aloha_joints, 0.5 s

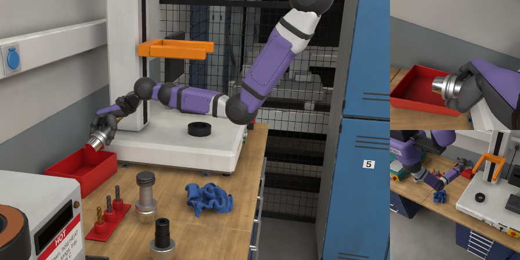R joints -76 21 79 -19 -54 32, 64 639 150, -28 20 -94, 34 94 10, 54, tips 12 13 123, 21 82 123, 4 82 123, -12 75 120, -28 76 107. Torso joints 472. Base. Camera -1194 22 662, 92 21 -33, 23 -97 2
[-1.326, 0.374, 1.381, -0.331, -0.934, 0.552, 0.58, 0.012, 0.013, 0.123, 0.021, 0.082, 0.123, 0.004, 0.082, 0.123, -0.012, 0.075, 0.120, -0.028, 0.076, 0.107, 0.472, 0.000, 0.000, 0.000]

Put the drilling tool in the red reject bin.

[-1.453, 0.512, 1.085, -0.243, -0.761, 0.837, 0.41, 0.021, 0.060, 0.103, 0.020, 0.050, 0.117, 0.005, 0.062, 0.119, -0.012, 0.075, 0.120, -0.028, 0.075, 0.107, 0.472, 0.000, 0.000, 0.000]
